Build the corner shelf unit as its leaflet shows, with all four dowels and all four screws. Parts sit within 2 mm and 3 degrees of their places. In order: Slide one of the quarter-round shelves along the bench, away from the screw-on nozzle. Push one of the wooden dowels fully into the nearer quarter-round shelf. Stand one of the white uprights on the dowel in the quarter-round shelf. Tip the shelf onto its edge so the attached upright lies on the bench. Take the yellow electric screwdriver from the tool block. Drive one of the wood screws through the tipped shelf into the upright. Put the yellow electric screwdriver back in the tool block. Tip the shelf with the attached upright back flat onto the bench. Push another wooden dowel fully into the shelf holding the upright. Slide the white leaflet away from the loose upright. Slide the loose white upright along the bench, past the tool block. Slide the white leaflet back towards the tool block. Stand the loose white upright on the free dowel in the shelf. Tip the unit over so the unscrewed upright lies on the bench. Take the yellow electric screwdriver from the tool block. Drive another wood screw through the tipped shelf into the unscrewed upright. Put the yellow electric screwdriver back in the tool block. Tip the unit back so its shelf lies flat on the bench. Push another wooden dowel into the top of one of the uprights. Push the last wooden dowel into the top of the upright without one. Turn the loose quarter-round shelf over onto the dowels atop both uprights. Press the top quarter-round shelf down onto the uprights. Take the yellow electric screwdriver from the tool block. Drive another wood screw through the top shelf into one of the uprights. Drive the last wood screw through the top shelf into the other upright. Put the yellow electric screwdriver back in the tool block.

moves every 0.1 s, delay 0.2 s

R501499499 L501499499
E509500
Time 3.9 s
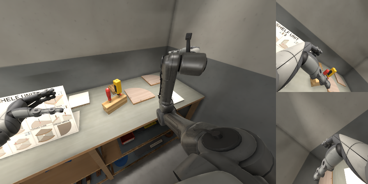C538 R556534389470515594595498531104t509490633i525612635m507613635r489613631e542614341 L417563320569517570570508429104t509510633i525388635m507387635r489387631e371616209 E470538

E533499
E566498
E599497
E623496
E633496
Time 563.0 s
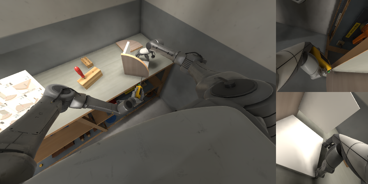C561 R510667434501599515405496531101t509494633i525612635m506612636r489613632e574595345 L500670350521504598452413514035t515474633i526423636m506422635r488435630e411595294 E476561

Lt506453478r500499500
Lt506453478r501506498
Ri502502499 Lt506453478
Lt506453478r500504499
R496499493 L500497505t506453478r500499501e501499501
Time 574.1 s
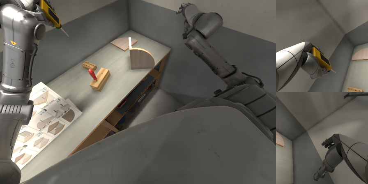C561 R566576417509572569463438569104t509490633i525612635m506612636r489613632e626596309 L402553373484584552508554416035t515474633i527424636m507421636r489433631e382589276 E476561

B502515491
Lt511452477i495532488r500501500
hold
hold
Lt511452477r500498500
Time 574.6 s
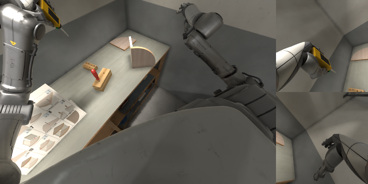C561 R566576416509572569463438569104t509490633i525612635m506612636r489613632e625596306 L402553373484584552508554416035t515474633i527424636m507421636r489434631e380589276 E476561

hold
hold
Lt511452477r500504499
hold
hold
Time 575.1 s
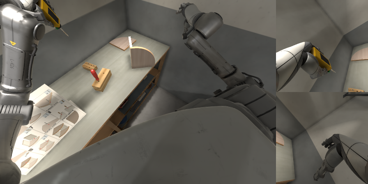C561 R566576416509572569463438569104t509490633i525612635m506612636r489613632e624596306 L402553373484584552508554416035t515474633i527424636m507421636r489432631e380589276 E476561

Lt511452477r500497501
Lt511452477r500495501 E506496
E527480
Lt511452477r500501500 E557458
Lt511452477r500506498 E583439
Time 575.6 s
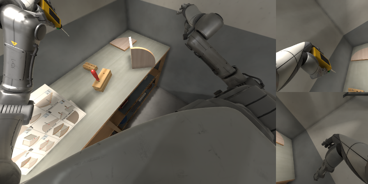C560 R571576414511572569465438570104t509490633i525612635m506612636r489613632e626596302 L406553376486584553506554416035t515474633i527424636m507421636r489431631e381590279 E478560

E592433
Lt511452477r500501500 E577443
Lt511452477r500497501
hold
Lt511452477m499520492r500496501
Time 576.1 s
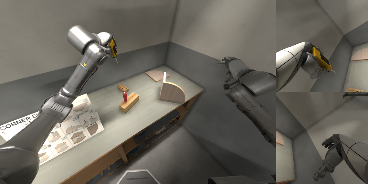C543 R635581368537572559495438578104t509490633i525612635m506612636r489613632e642601244 L468558397507584554473554420035t515474633i527424636m507421636r489435630e408595318 E500543

Lt511452477r500501500
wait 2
Lt511452477r500499500
L500500498500502501500t511452477r500497501
L502505498498507502500
L505509497497512503500t511452477r500501500
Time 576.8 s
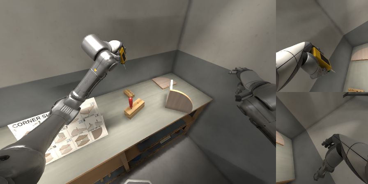C542 R639582364538572558497438578104t509490633i525612635m506612636r489613632e643601240 L473559398509584554470554421035t515474633i527424636m506422635r489434630e410595320 E502542

L506512497496516504500
L507513497496518505500
L508514498496518506500t511452477r500499500
L508514498496518505500
L508513497496518505500
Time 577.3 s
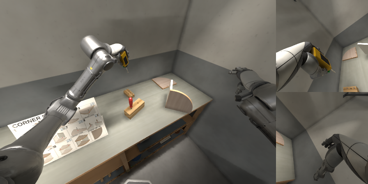C542 R639582364538572558497438578104t509490633i525612635m506612636r489613632e643601240 L476565397514587546450547427035t515474633i527424636m506422635r488434631e406594319 E502542

L508513497496518505500t511452477r500501500
L509513497496518505500
L508514498496518505500
L508513498496517505500t511452477r500499500
L509513498496517505500t511452477r500497500
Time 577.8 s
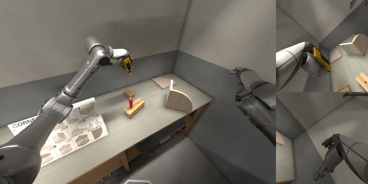C542 R639582364538572558497438578104t509490633i525612635m506612636r489613632e643601240 L482573396518592534424535445035t515474633i527424636m506422635r488433631e403590319 E502542

L509513498496518505500t511452477r500498500
L509514497495518505500t511452477r500503499
L509513497496517506500t511452477r500506498
L509513498496517506500t511452477
L509513498496518505500t511452477r500499500
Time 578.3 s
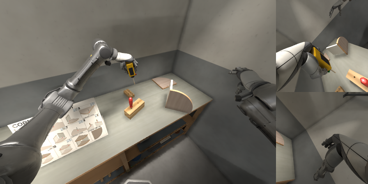C542 R639582364538572558497438578104t509490633i525612635m506612636r489613632e643601240 L488583395518597519406523474035t515474633i527424636m506422635r488433630e407583324 E502542

L509514497496518505500t511452477r500497501
L509514498496517506500t511452477
L510514498496517506500t511452477r500501500
L510517497496517505500t511452477
L509522497496517505500t511452477
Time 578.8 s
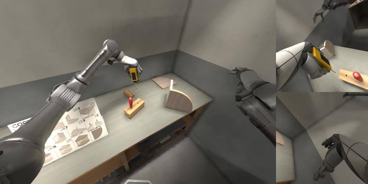C542 R639582364538572558497438578104t509490633i525612635m506612636r489613632e643601240 L493591394512599507401511505035t515474633i527424636m506422635r488434630e417577330 E502542

L509529497496517505500t511452477r500499501
L508535498497514505500t511452477r500498501
L504542498498508503500t511452477r500497501
L500541498499503501500t511452477r500496501
L498532498500501500500t511452477r500498500
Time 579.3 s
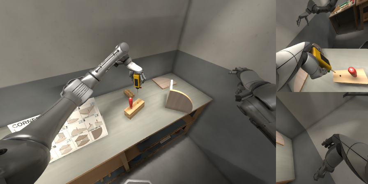C542 R639582364538572558497438578104t509490633i525612635m506612636r489613632e642601240 L498608393504600497406504533035t515474633i527424636m506422635r488434631e430577332 E502542

L498519498t511452477r500502499
L499507498t511452477r500505498
Lt511452477r500506498
Lt511452477r500502500
L499498498t511452477r500498501
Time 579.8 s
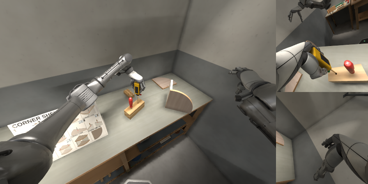C542 R639582364538572558497438578104t509490633i525612635m506612636r489613632e643601240 L498621393503600496406504534035t515474633i527424636m506422635r488435630e432581331 E502542

L498499499501501500500t511452477r500495502
L497501499501504500500t511452477r500495501
L497502499501505500500t511452477r500498500
Lt511452477r500502499
L499499498500501500500t511452477r500506498
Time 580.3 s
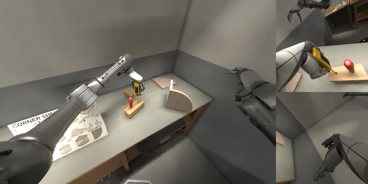C542 R639582364538572558497438578104t509490633i525612635m506612636r489613632e643601240 L498621393503600497407504537035t515474633i527424636m506422635r488432631e432581331 E502542

Lt511452477
Lt511452477r500502500
Lt511452477r500497501
Lt512452477r500495502
L498497498t512452477r500495502
Lt512452477r501500500
